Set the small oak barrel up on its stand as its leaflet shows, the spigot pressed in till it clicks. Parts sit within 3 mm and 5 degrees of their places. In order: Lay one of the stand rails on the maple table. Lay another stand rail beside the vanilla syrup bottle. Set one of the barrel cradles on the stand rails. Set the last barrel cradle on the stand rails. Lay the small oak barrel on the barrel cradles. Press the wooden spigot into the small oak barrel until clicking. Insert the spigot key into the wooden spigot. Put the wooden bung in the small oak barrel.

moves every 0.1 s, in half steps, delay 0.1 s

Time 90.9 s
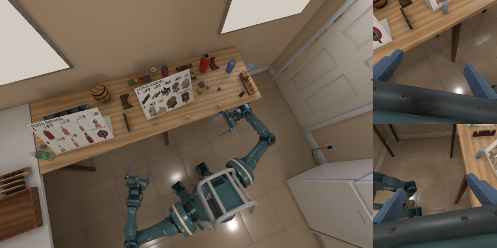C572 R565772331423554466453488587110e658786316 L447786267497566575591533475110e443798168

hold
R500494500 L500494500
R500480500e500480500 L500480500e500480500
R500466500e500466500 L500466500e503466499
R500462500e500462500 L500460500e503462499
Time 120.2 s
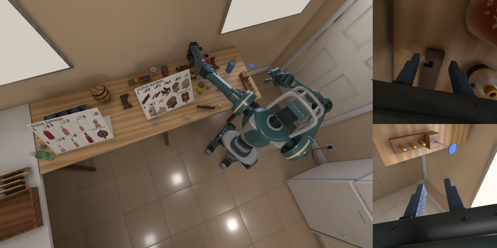C572 R665762425502579562453446570034e729741360 L534838497501600500535500406052e553761428

L498534499
L498522499
L498510499
hold
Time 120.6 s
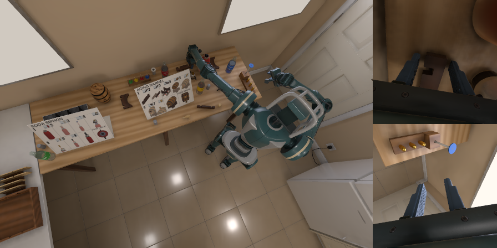C572 R665762425502579562453446570034e729741360 L533844497501600501535500406052e555764430

L500502500
L500500500500500500460
L500500500500500500460
L500500500500500500460
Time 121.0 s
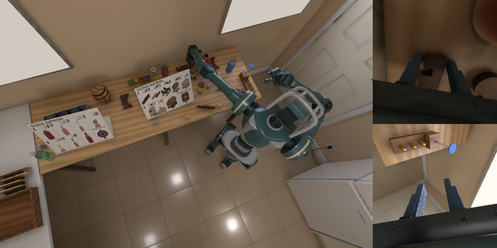C572 R665762425502579562453446570034e729741360 L533844497501600501535500406042e555764430

L500500500500500500463
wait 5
L499502497
hold
hold
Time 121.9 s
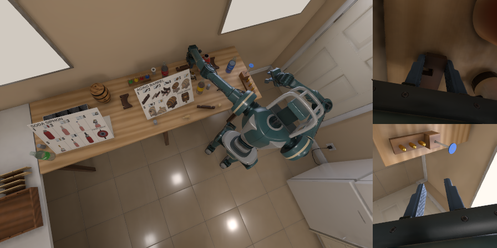C572 R665762425502579562453446570034e729741360 L533844497501600501535500406035e555764430

hold
L499490502
L499476502
L500460500
L502446497500498500500
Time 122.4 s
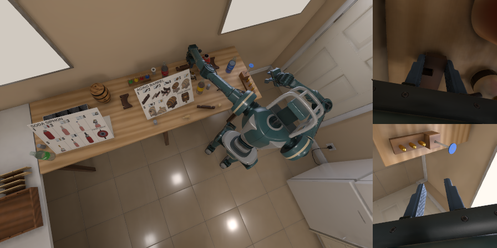C572 R665762425502579562453446570034e729741360 L533842497501600500535500406035e555763429

L518426480494488501500
L532408461491478503500e465456455
L542398451488474504500
L547400447488470504500
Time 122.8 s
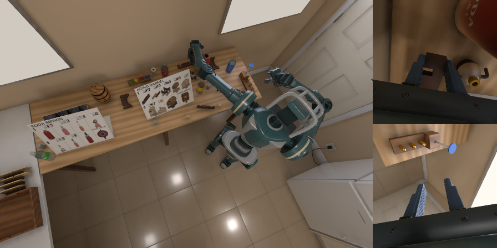C572 R665762425502579562453446570034e729741360 L537827493499600497543498410035e549755422

L555408445485468505500
L560414444483468504500
L567418441483466504500
L574426438482464505500
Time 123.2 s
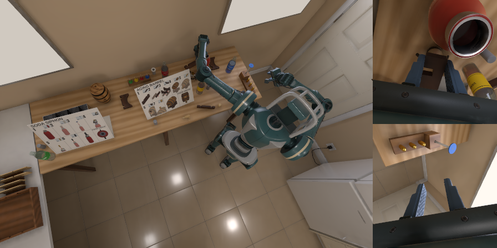C572 R665762425502579562453446570034e729741360 L548806481498599487562491422035e545747414

L581434438482462505500e504464486
L586442437482460505500e517438489
L594452437480458506500e527426491
L602460438480456506500e526444500
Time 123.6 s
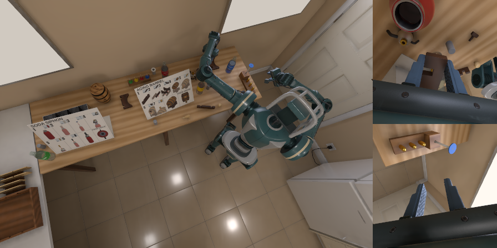C572 R665762425502579562453446570034e729741360 L568790466499596473584487448035e547733409

L608472441480454506500e518468505
L609480442479454503500
L611488446478454505500
L616496449478452505500
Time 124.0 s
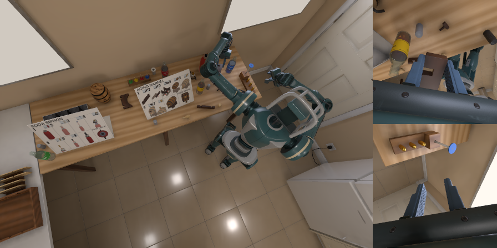C572 R665762425502579562453446570034e729741360 L588784455504592462596486476035e550728410

L619504453477450506500
L620508459477448506500
L622512467475444505500
L623514473475442505500
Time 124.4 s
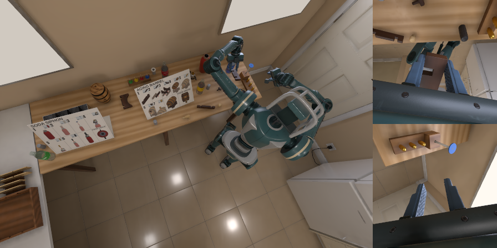C572 R665762425502579562453446570034e729741360 L616785444516585450598492518035e557727419

L620514485474440507500
L615512496474438507500
L602504509474438507500
L586496518474442507500
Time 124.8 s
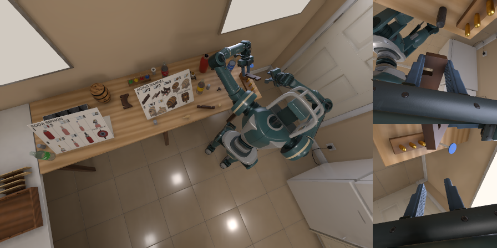C572 R665762425502579562453446570034e729741360 L641788441534577446581505559035e566726427

L560492522481456504500
L535492520489472502500
L516494513496484499500
L505498503498494499500
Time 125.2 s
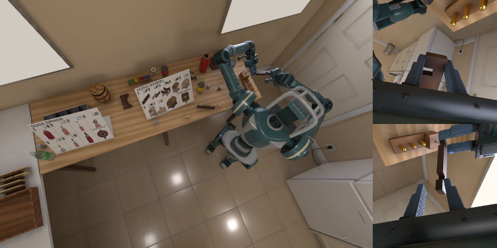C572 R665762425502579562453446570034e729741360 L652786445546572448562516577035e570724429

hold
hold
R496508514511496505500
R493516526524492511500
